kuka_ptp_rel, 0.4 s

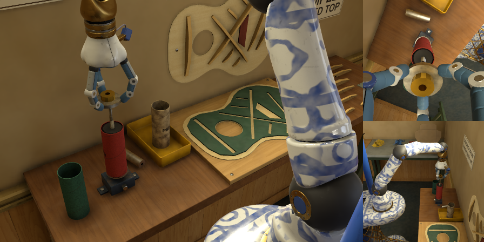R joints 11 27 42 83 -18 77 -148, 518 150 274, -1 0 -100, -100 1 1, 47, tips 0 -31 146, 26 16 146, -30 16 146. Torso joints 578. Base. Camera -116 426 706, 64 -49 -59, -59 -81 2

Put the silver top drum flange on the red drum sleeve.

PTP_REL {A1 0.41, A2 0.54, A3 -0.36, A4 2.63, A5 -0.48, A6 -3.01, A7 0.19}
GRIP(32.4)
